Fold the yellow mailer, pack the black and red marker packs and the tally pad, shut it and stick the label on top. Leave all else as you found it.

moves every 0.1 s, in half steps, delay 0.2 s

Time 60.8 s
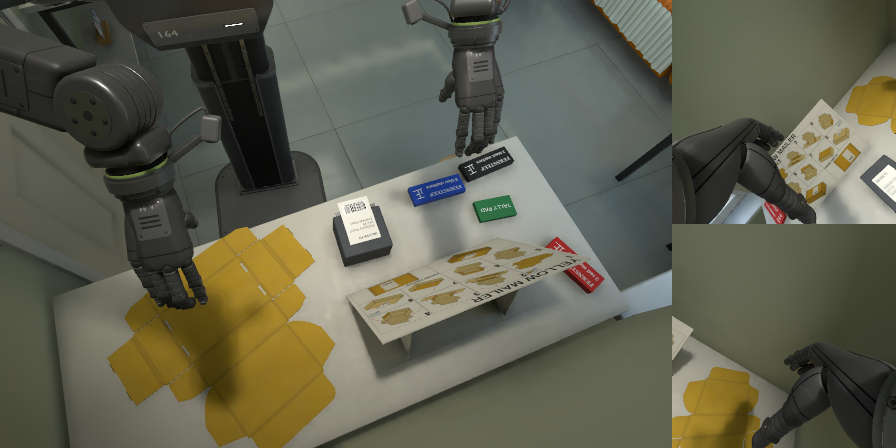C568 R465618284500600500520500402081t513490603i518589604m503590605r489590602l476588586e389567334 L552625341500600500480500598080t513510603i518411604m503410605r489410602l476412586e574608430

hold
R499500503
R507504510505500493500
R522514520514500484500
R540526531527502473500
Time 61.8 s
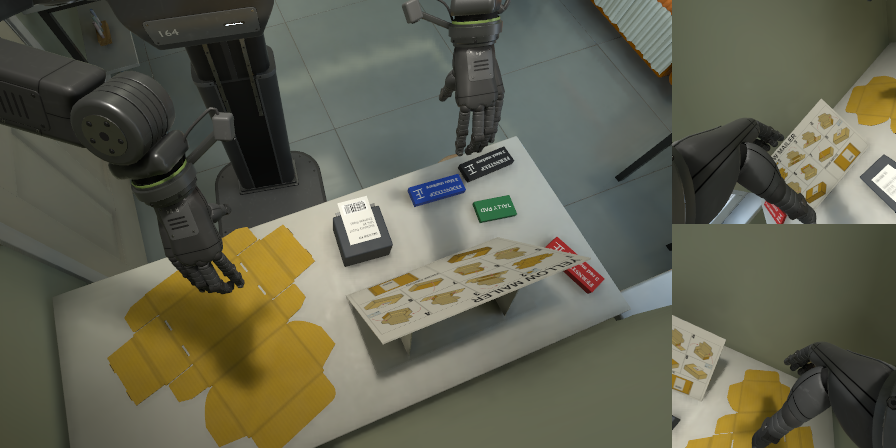C568 R478625293526593525519521404081t513490603i518589604m503590605r489590602l476588586e390577329 L552625341500600500480500598080t513510603i518411604m503410605r489410602l476412586e574607430

R601478559614540411500
R589452538632548406500e496628479
R572428513646550404500e498634487
R547412496652546405500e500632496
R524404481651538413500e500622504
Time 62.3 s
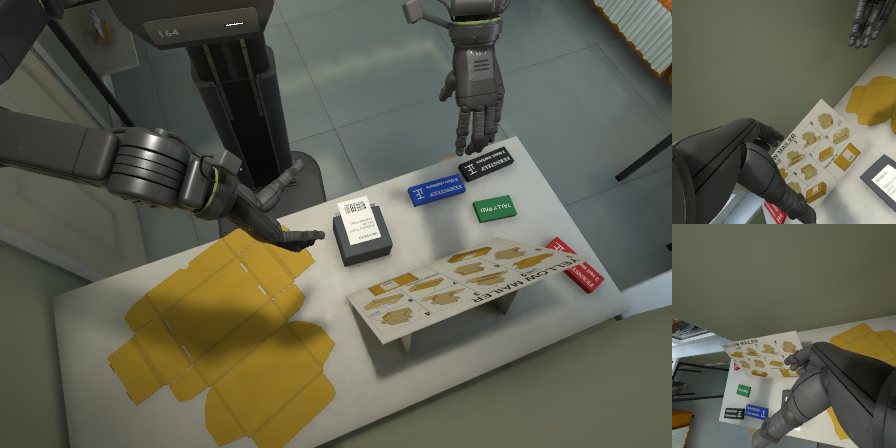C568 R501621306574531559526568432081t513490603i518589604m503590605r489590602l476588586e390596323 L552625341500600500480500598080t513510603i518411604m503410605r489410602l476412586e574607430

R503410465648532421500e504614512
R485428443647530428500e506608517
R469460421652528437500e507608523
R458502407656526446500e506608530
R450544402661520455500e505604536
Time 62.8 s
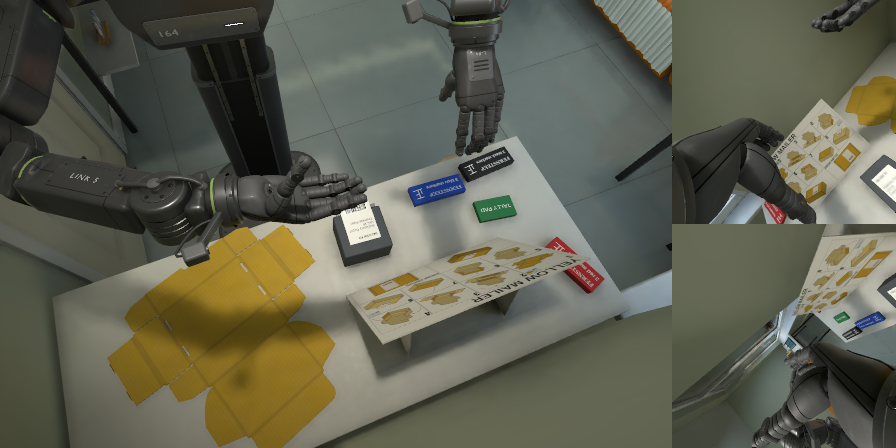C568 R507599300573432509567574508081t513490603i518589604m503590605r489590602l476588586e390621324 L552625341500600500480500598080t513510603i518411604m503410605r489410602l476412586e574608430

R451584413663512463500
R456616435659504469500e501596547
R463636467656494472500e501592551
R469644500650484478500e499588556
R466650522647476480500e493584562
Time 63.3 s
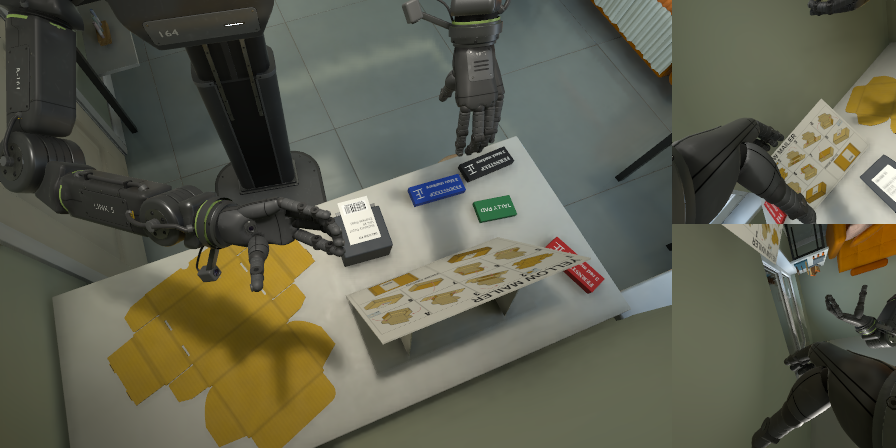C568 R496613276546466418587499549081t513490603i518589604m503590605r489590602l476588586e390646334 L552625341500600500480500598080t513510603i518411604m503410605r489410602l476412586e574607430

R433678514645482489500e483582569
R377716484634498508500e467574573
R319750457616516533500e457562569
R278762455597528550500e451548563
R262752477587532557500e452536556
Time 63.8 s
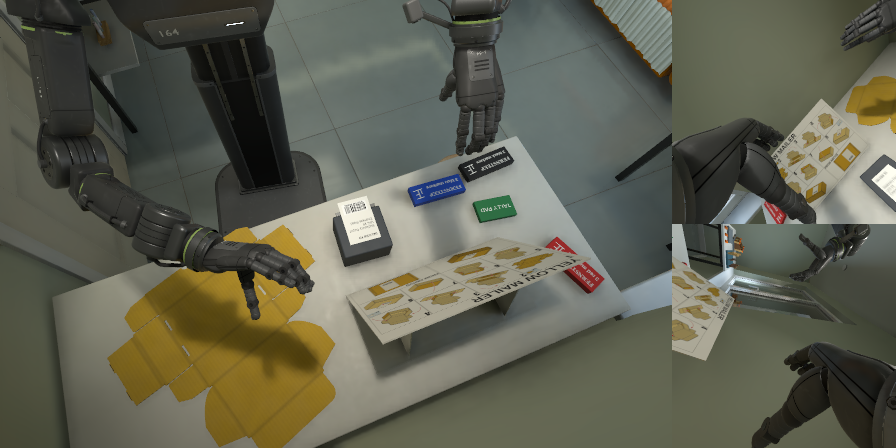C568 R485650277554544428580448528081t513490603i518589604m503590605r489590602l476588586e387661345 L552625341500600500480500598080t513510603i518411604m503410605r489410602l476412586e574607430

R267724508581532553500e456526549
R286688537575528547500e461518542
R314650554566524538500e467514537
R346614558556520530500e474510529
R382582551543516523500e481506521
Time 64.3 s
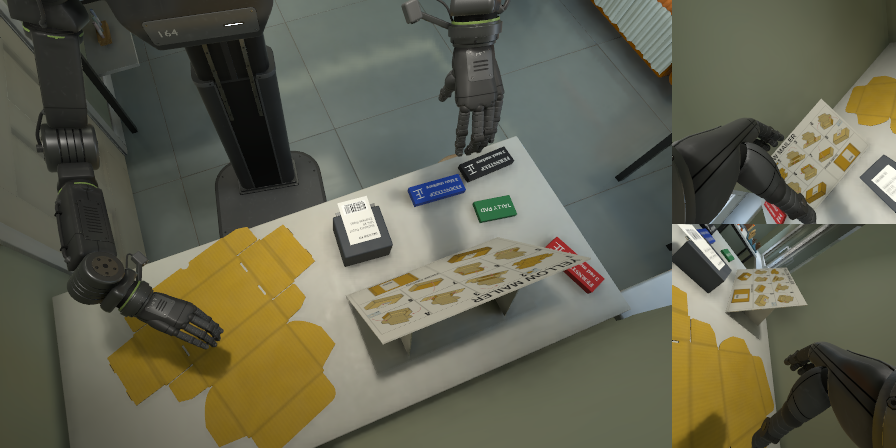C568 R432707277515595474596480480081t513490603i518589604m503590605r489590602l476588586e375670360 L552625341500600500480500598080t513510603i518411604m503410605r489410602l476412586e574608430

R421552538529512517500e488502511
R454526521515508512500e493500504
hold
hold
hold
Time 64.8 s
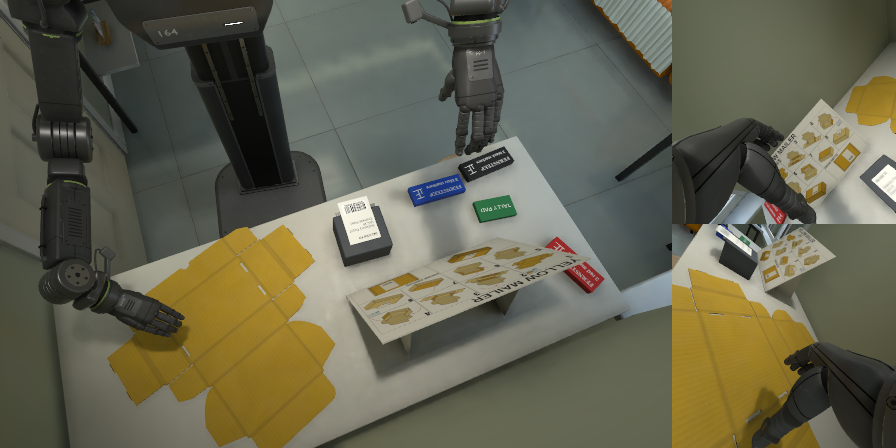C568 R412722287501600500595499467081t513490603i518589604m503590605r489590602l476588586e372671364 L552625341500600500480500598080t513510603i518411604m503410605r489410602l476412586e574607430

R500498500500500500500
hold
L499500503
L504512500500498500500
L515536495499494503500
L528568488500488504500e496556497
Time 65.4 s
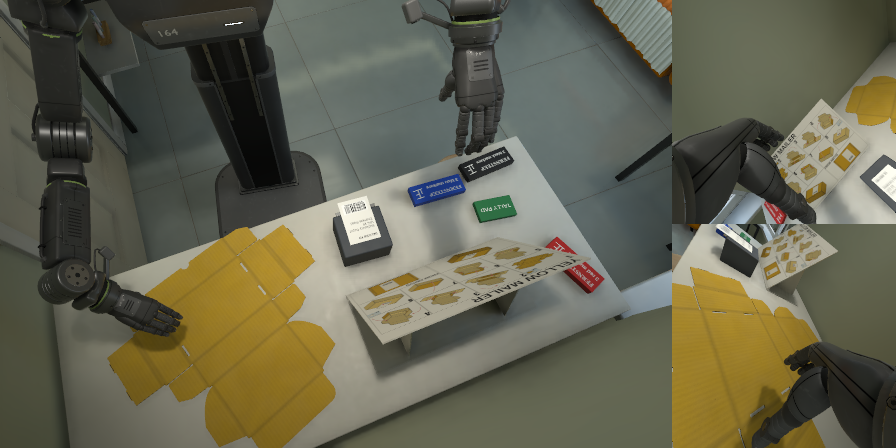C568 R411722287500600500594500467081t513490603i518589604m503590605r489590602l476588586e372671363 L552625341500600500480500598080t513510603i518411604m503410605r489410602l476412586e574607430

R498500501 L536604482501482506500e492588497
L535642480504480507500e483610493
L522678482505478506500e469632491
L501710484507478505500e450652490
L466734490511482504500e428664490
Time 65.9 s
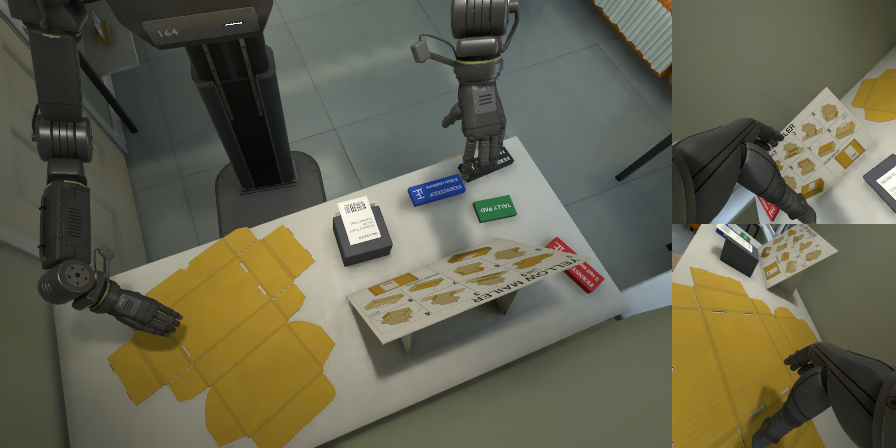C568 R411722287500600500594500467081t513490603i518589604m503590605r489590602l476588586e372671363 L558642337496600501471498596080t513510603i518411604m503410605r489410602l476412586e572621429

L423744494513488500500e403668486
L378742499513494498500e380664484
L332726500512502496500e359654484
L294696501509508495500e343636483
L265656500504516494500e332614482
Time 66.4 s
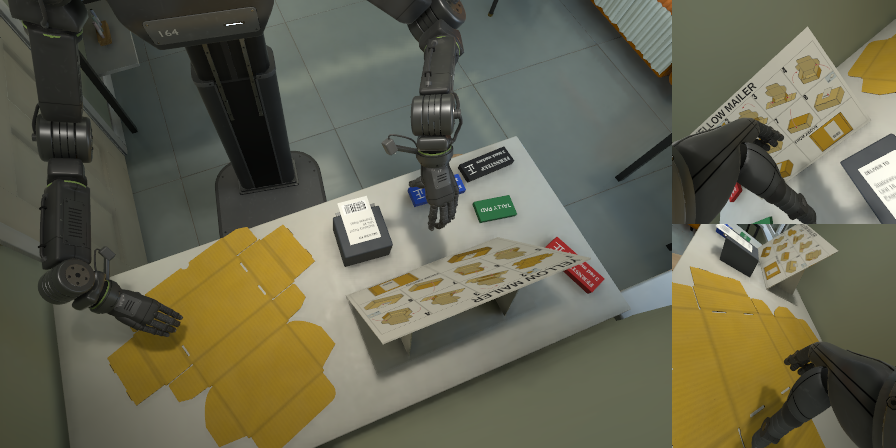C568 R411722287500600500594500467081t513490603i518589604m503590605r489590602l476588586e372671363 L550691335492599509460489591080t513510603i518411604m503410605r489410602l476412586e556655427

L252612498497520495500e330590483
L253568495491522496500e335568485
L264534494487522497500m502501501e347546486
L285518492488522499500m507509504e363530486
L327488487487518500500m502503501e390514486
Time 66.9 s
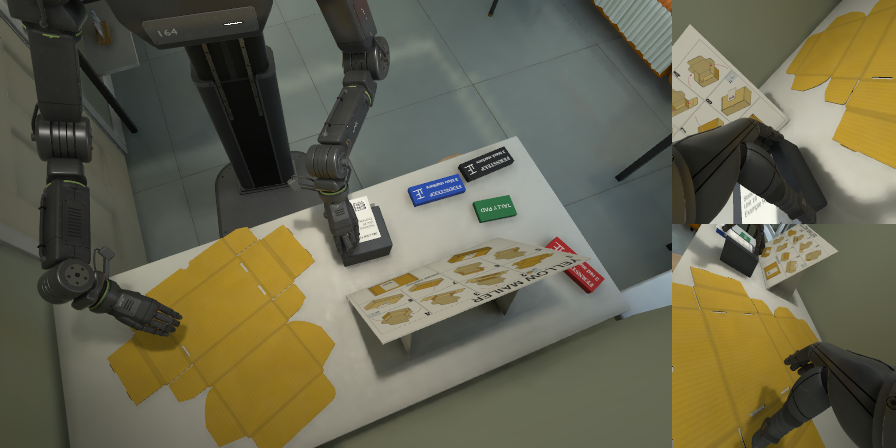C568 R411721287500600500594500467081t513490603i518589604m503590605r489590602l476588586e372671363 L503722334498600509468491594080t513510603i518411604m495402602r488410602l476412586e521679424

L371476493487514500500m501501500e419506490
L416476498m501500500e447502493
L456486502e473500496
L485494501498502501500e490500498
hold
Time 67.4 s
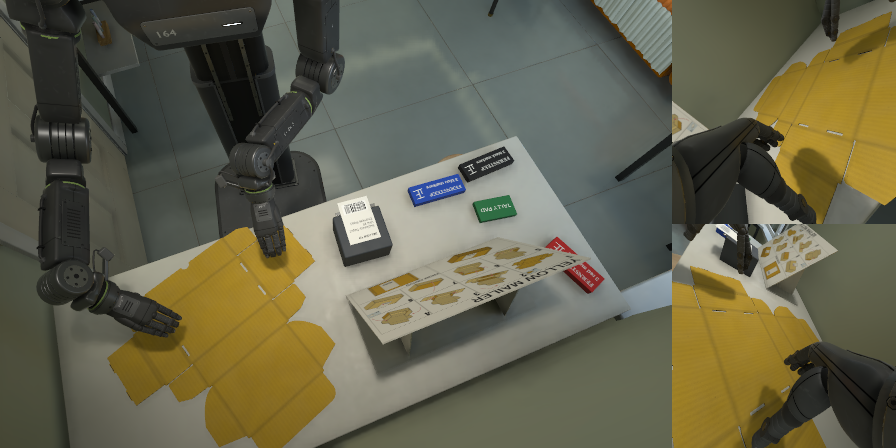C568 R411722287500600500594500467081t513490603i518589604m503590605r489590602l476588586e372671363 L466722332501600501480499598080t513510603i518411604m503411605r489410602l476412586e498683422

hold
hold
hold
hold
L502498504
L503498505
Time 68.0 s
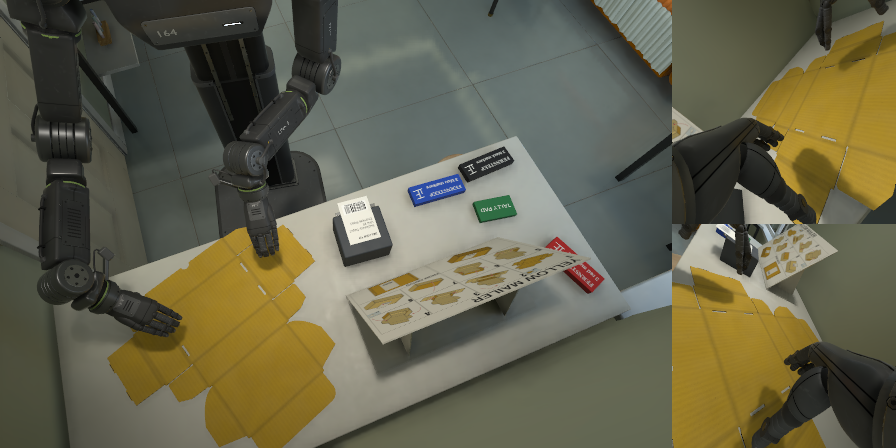C568 R411722287500600500594500467081t513490603i518589604m503590605r489590602l476588586e372671363 L464722332500600500481500598080t513510603i518411604m504411605r489410602l476412586e497683421

hold
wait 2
Lt501499500i500499500
Lt520487502i501492497m500496499r500499500
Lt544463495i502484491m500486497r499492497l499498499
Lt548439479i504472480m500470489r498483492l496493495
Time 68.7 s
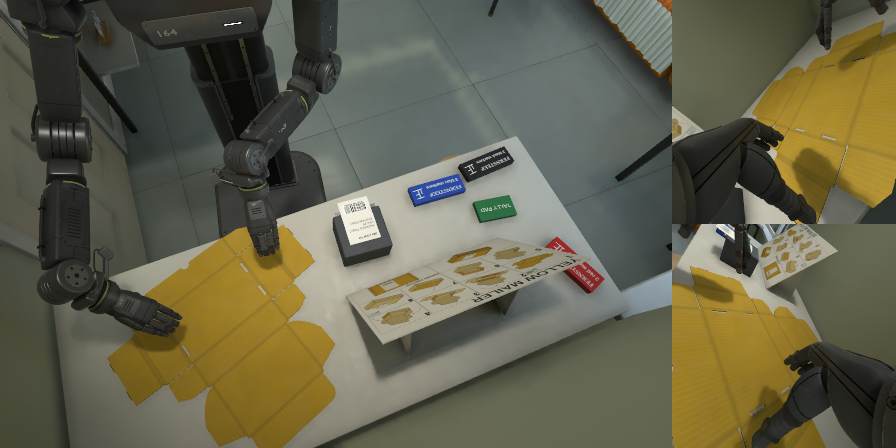C568 R411722287500600500594500467081t513490603i518589604m503590605r489590602l476588586e372671363 L464721333500600500481500598080t518507604i518410604m504410605r489409602l476412586e497683422

Lt524426464i504474479m500472487r497474484l492488490
Lt491437464i503484486m500481488r497481487l492488489
Lt480462478m500491492r498490491
Lt487485491i500497496m500493493r499494494
Lt493495497l499498498
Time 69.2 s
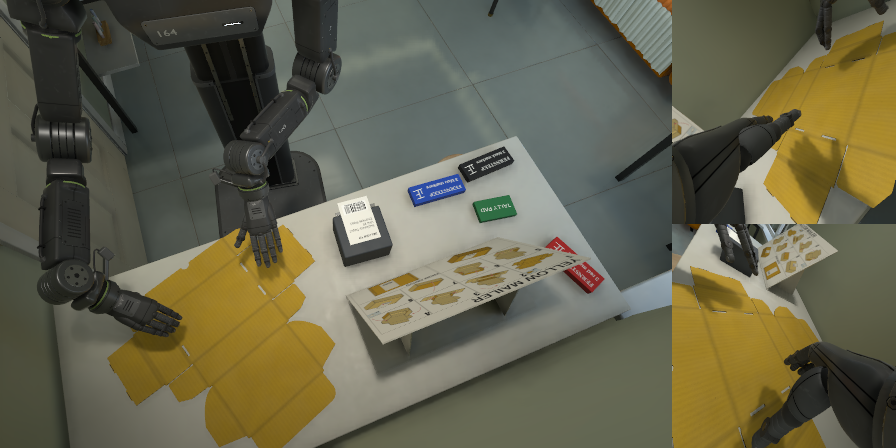C568 R411722287500600500594500467081t513490603i518589604m503590605r489590602l476588586e372671363 L464721333500600500481500598031t557423569i522381583m503376591r486383587l468400576e497683422

Rt501500500i500501500 Ll499498498
Rt520513502i501508497m500504500r500501500 Li500499499r500499499
Rt544538495i502516491m500514497r499508497l499502499 Lt499499499i501498498l499498498
Rt548562479i504528480m500527490r498517492l496507495
Rt523574464i504526479m500528487r496526484l492512490 Li500498498r500501500
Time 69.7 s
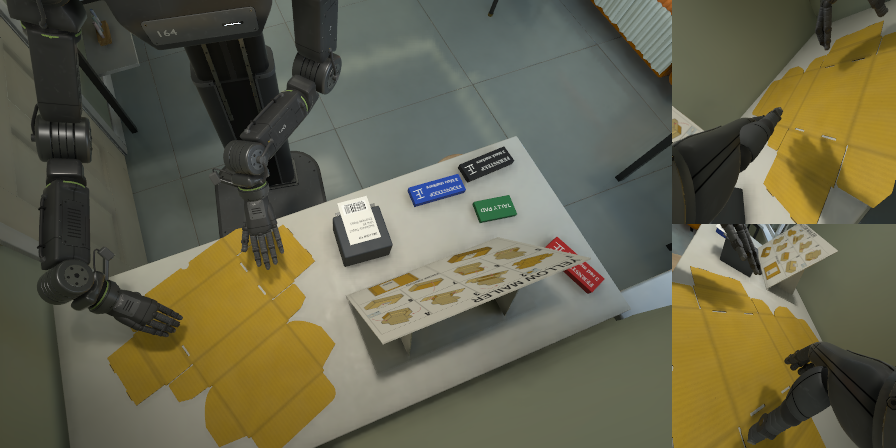C568 R411722287500600500594500467080t536503605i519596601m503595605r489593602l476588585e372671363 L464721333500600500481500598025t547413563i522380582m503371586r485378582l466396571e497683422

Rt493561465i503516486m500523485r497519487l492512489
Rm500511491r498510492 Ll500499499
Rt486515491i500503496m500504495r499506493
Rm501503497l499502498 Li500501500
R501510502t495503499r500503497l499502498 L501512502
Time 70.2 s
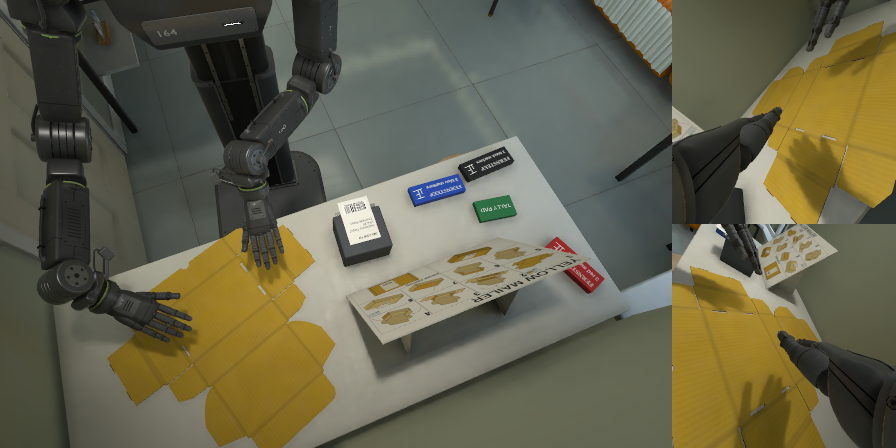C568 R411722287500600500594500467028t553582565i522620583m503627588r486618586l467602574e372671363 L464721333500600500481500598025t546412562i522378580m503371586r485379582l466396571e497683422

R498548501i500501499m500501499 L500550500i500501501
R497586499500498500500i501502498l499502498 L497588499e515500486
R495610498t499501499 L495610498e532500466
R496606497i500502498 L496608497e532498461
R498586501 L500586500499500503500e517498471
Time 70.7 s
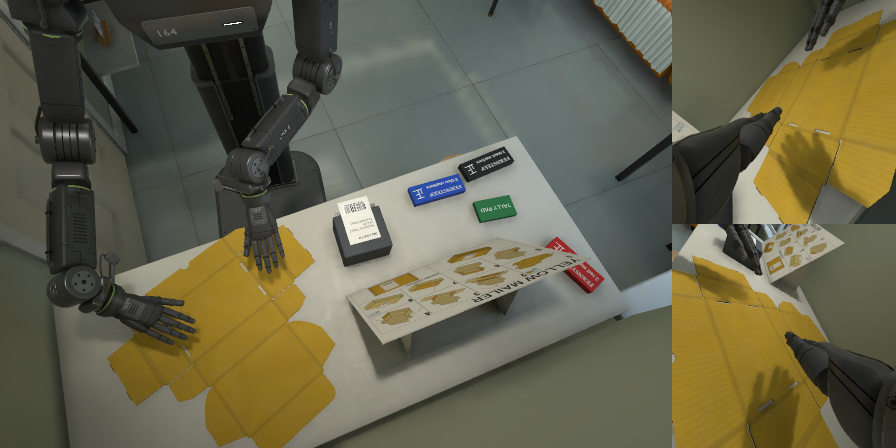C568 R410734286501600501595500468025t547587563i523621581m503629586r485622582l466604571e376671361 L463734332501600500481500598025t546412562i522379581m503371586r485379582l466396570e499683419

R499562503i500501499l500501499 L501564502
R500548504 L502548504
R499538503m500501499 L501540502
R502528504m500499501 L501530502r500501501
Ri500499501m500497504 Lm501503504r500501501
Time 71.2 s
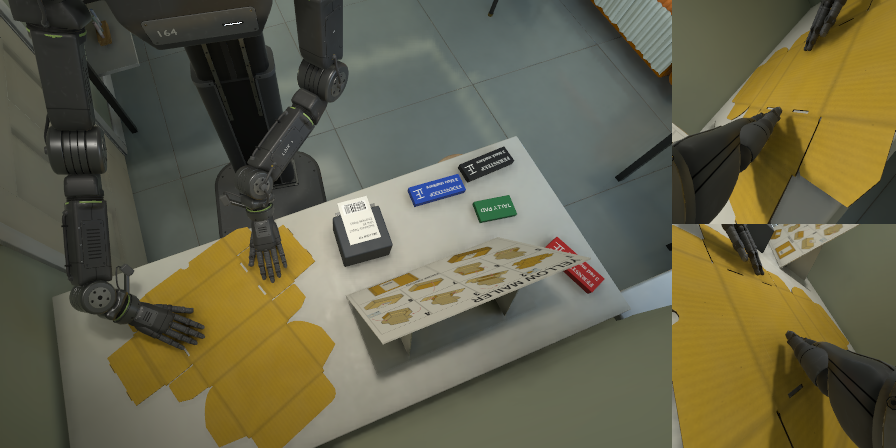C568 R410747286501600500595499468028t547587562i523622579m504632581r485623581l466604570e383668355 L463747332500600499481501598027t546412562i522379580m503368581r485378580l466396570e500683416

Rm501495507r501497504 Li501503504m502505507r500501502
R504514500m501495506r501496505 Lm502507509
Ri501497504m501494508r501495506 Lr501503504
R501512506506500508500i501496505m501493509 L504512503512504501500i501506506m502507509r501504505
R491508531506506508500i501495505r501494506 L504506521512510501500i501506507r501504506
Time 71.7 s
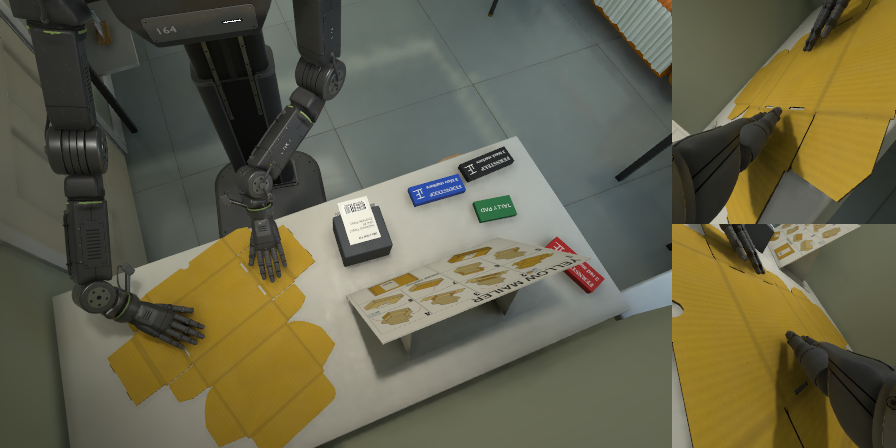C568 R410749286504600498594495467029t547587562i522624577m503634579r485625578l466604570e384667353 L462749332500600495481505598029t546412562i522376578m503366579r485375578l466396570e499683416

R482504558507512510500i501495505m502491510r501495506 L504502538512516501500m503508510
R475502580505514511500i501494506m502490511r502494506 L503502555510522502500i502505506m503509511r500505507
R472500590505516509500i501493508m503490511r502495506 L500502563510524502500i501506507m502510512r500507508
R472504590504516507500m503490511r502495506 L499504564510524502500i500506507m502511512
R473508588505516506500i500496504m503490511r501495506 L498508562510524502500i500506506m502512513r500506506
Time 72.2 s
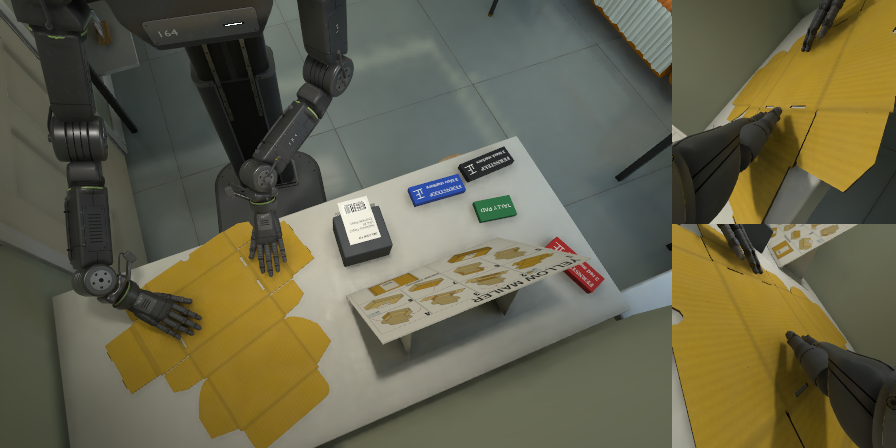C568 R408748294503600498592496460027t547587562i523621580m502632581r485623580l466604570e378674366 L463748338501600496490504599027t546412562i523378579m504367580r486376580l466396570e503683420

R474510587505516506500i500496505 L498510562507524501500i499505506m501512512
R474510587505518506500 L498512562507524501500m501512512r499504504e543490523
R473510588505518506500m502489511 L496512558509522500500m502513513
R473510588505518506500i499496504m502489512 L496510549509520500500i499504504
R474512587505516506500m501489512 L499506534i500503503r499503503
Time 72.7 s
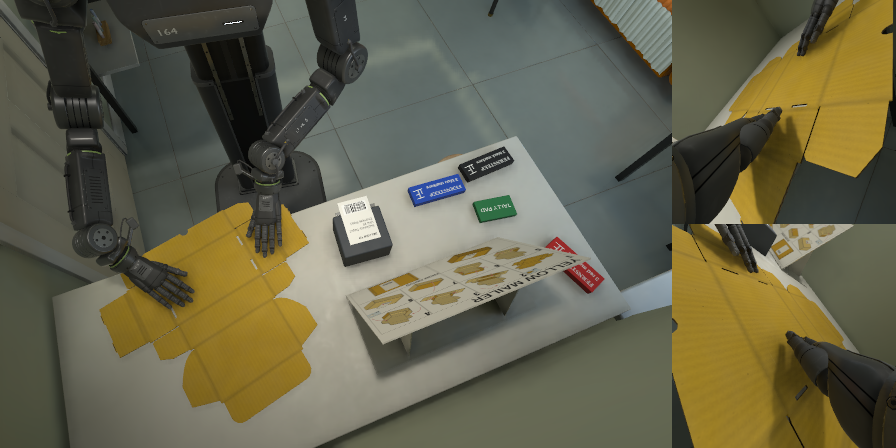C568 R402748312503600498586496448026t547587562i523620582m504631583r486622582l466604570e368678388 L462747350500600496507504600025t546412562i523380582m503369583r486379583l466396570e511682428

R478510581507516505500m501488512 L500502518m503513513
R483506560m501487513e496496558 L500500509i500504503m503513513
R489502537507506505500m502486514 L500498504i499504503m502513513
R493498517i500497503 L499498503i499502501r499501501
R496490509r500498502 L501492502i499502501
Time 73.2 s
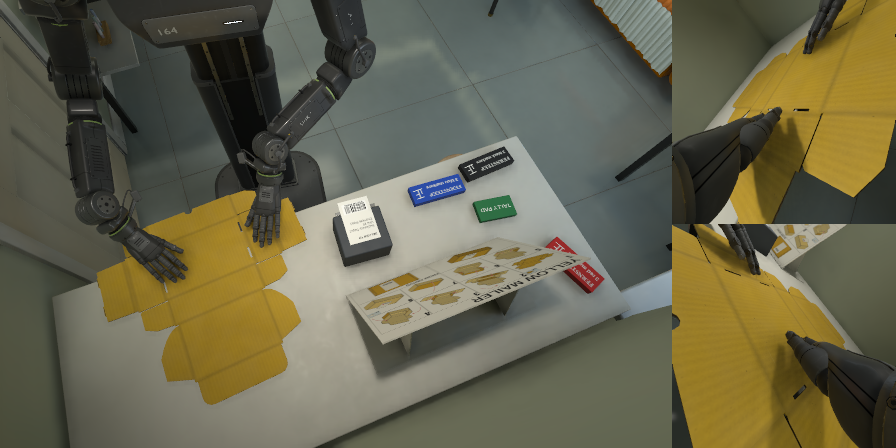C568 R398747328503600498579496438024t547587562i522619583m503630585r485620584l466604570e364677408 L462746355499600496514504599022t546412562i523383585m504372586r485381585l466396570e516680431

R496472506m502487512 L501476502i499500500r500498498
R497462504i500501499r500500499 L501466502i500497498m500511510r501497497
R499468503i500503497m500490509r500503497 L501470502m499509507
R501482502i500503497m499500500 Li500497497m499501500
Ri500502498m498510491r500502498 Li500498498m499492493
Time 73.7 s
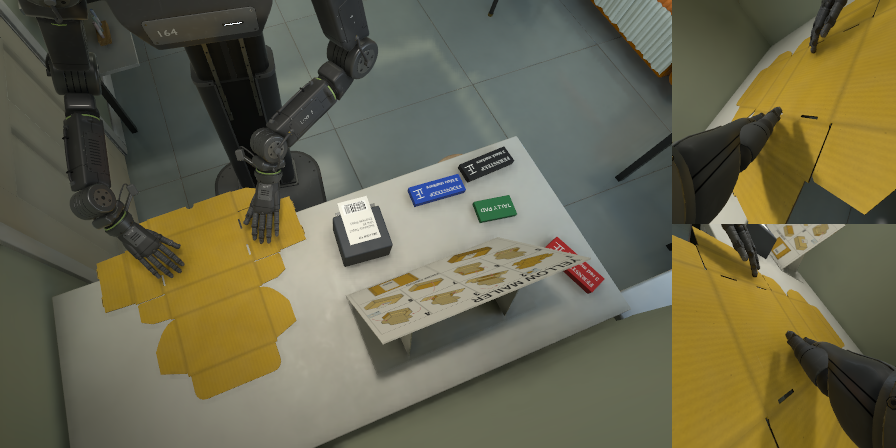C568 R397742329501600500579499438018t547587562i523618584m506617597r486619584l466604570e362676410 L462742355500600499514501599017t546412562i522382584m505384598r485379582l466396570e518680431

Rm498512489 Lm499490492
Lm499492492
Rm500503496 Lm499495495
R501498502m500502498 Lm500497496
Rm500501499 L500500500
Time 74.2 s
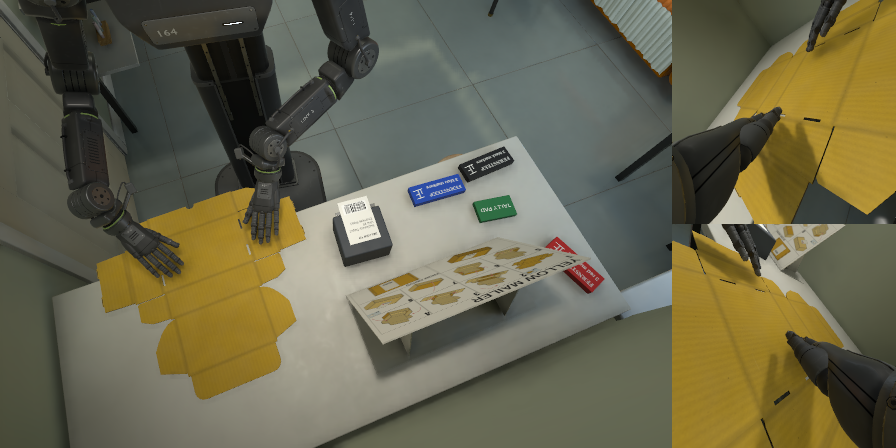C568 R397741329500600500579500438024t547587562i523620582m504628587r485621582l466604570e362676410 L462741355500600500514500599023t546412562i522380582m504373588r485379582l466396570e518680431

hold
Rm500500499 Lm500501500
Lm500501500
Rm500501498 Lm500497496
Rm500501498
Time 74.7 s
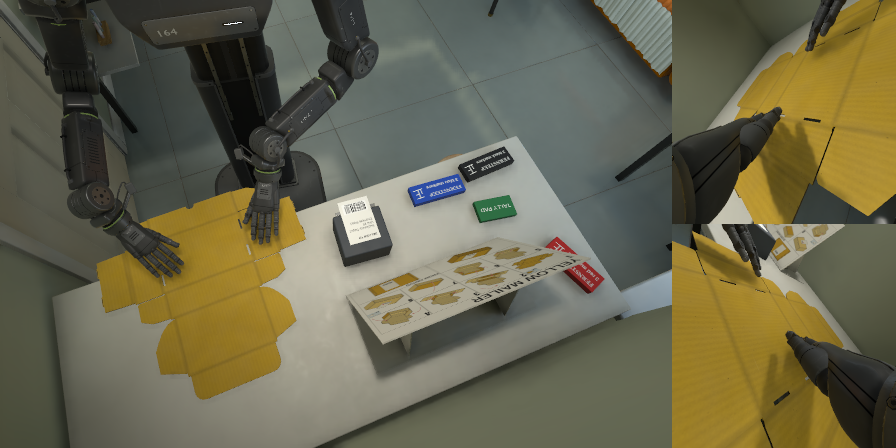C568 R397741329500600500579500438024t547587562i523620582m504629586r485621582l466604570e362676410 L462741355500600500514500599022t546412562i522380582m504375590r485379582l466396570e518680430

hold
R493500522501500502500 L519492497500512500500
R483500551 L546478490500526500500
R474500578502500504500m500502497 L572466484500538500500
R471498589503500505500 L582462481501542502500
R469498590503498505500e481466573 L588466474501542502500
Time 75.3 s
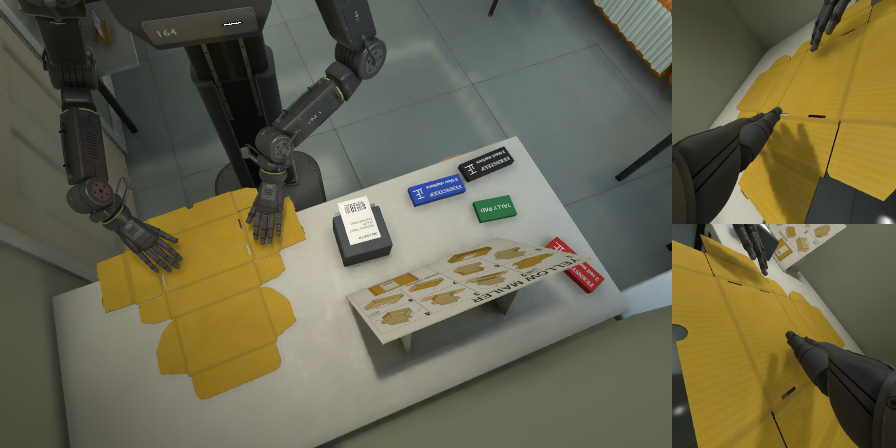C568 R395741336500600501579501438024t547587562i523620582m504627588r485621582l466604570e360674416 L468738353500600500527500596023t546412562i522380582m504374589r485379582l466396570e527677427

R470498587504498504500 L589474464498542501500
R475506566 L593486449496538502500
R488516538 L595496436496536504500
R496524513501500502500 L592506424496534504500
R499526503 L584516417496532504500
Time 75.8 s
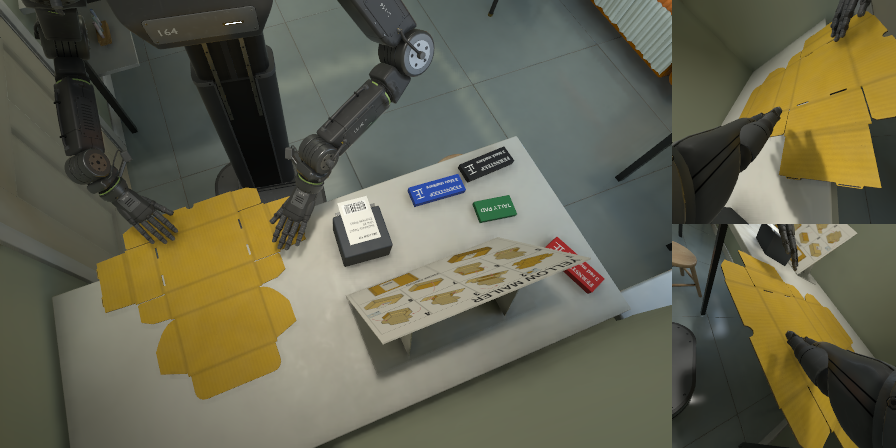C568 R389741352497600503579504439023t547587562i523620582m504627589r486621582l466604570e357668428 L485733346499600499553502585023t546412562i522380582m504374589r485379582l466396570e546666418

R500524500 L565528411497530504500m500501500
R498524501 L550538408498528501500
R500522500 L522540410498524501500m500497496e461488396
Rm500502497 L489538420496516502500m500495494e440522430
Rm500502497 L455536438494512505500e428546456
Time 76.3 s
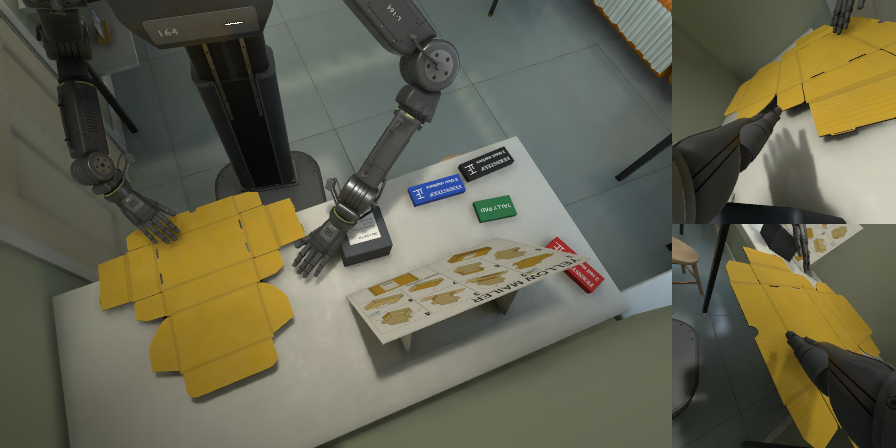C568 R389747352496600503579505439024t547587562i523620582m504627588r485621582l466604570e358668427 L501740325496600497573505569022t546412562i522380582m504376592r485379582l466396570e551652391

Rm500502496 L437532451493508508500
R499500503m500502496 L429528457491504509500
Rm500502496 L426522459489502510500
Rm500502496 L423518458489500510500
Rm500502495 L421516459490500512500
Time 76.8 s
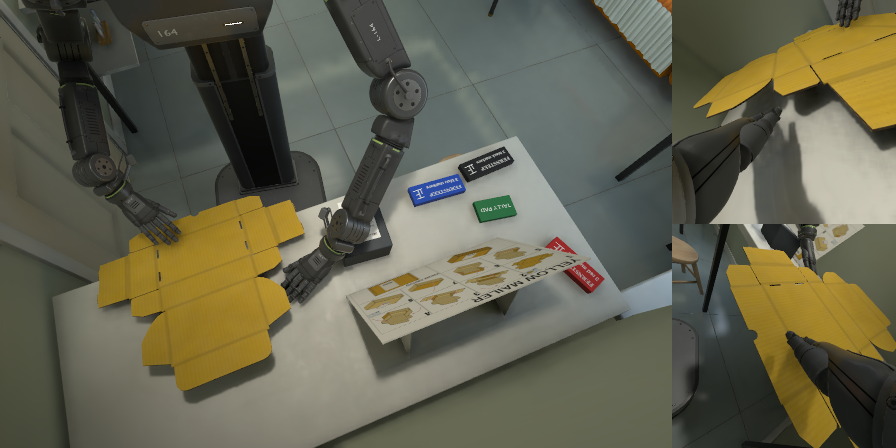C568 R389748352496600503579505439024t547587562i523620582m504628587r486621582l466604570e358669427 L490747314491599493576511564023t546412562i522380582m504374590r485379582l466396570e539660384

R510486497 L434512466492500511500
R535456489499500498500m500502495 L459506481
R566444480497500495500m500503494 Lm500497496
R596462472493500490500m500501500
R615492466488500486500m500501501e566538484 Lm500500499
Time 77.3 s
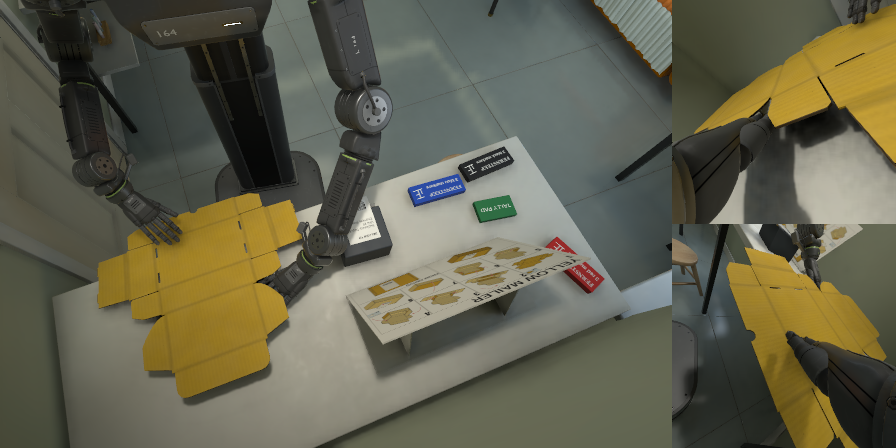C568 R394743351497600503579504439026t547587562i523620582m504631581r486621582l466604570e359669428 L476749306484598488575520563023t546412562i522380582m504374589r485379582l466396570e522668381

R625510464486500482500m500497506e576540477 Lm500497496
R619518465486500482500 Li500499499m500497496
R602522471487500484500e544526467
R573530481489500488500e518516464 Lm500501500
R543538492493500490500e502510468 Lm500498497
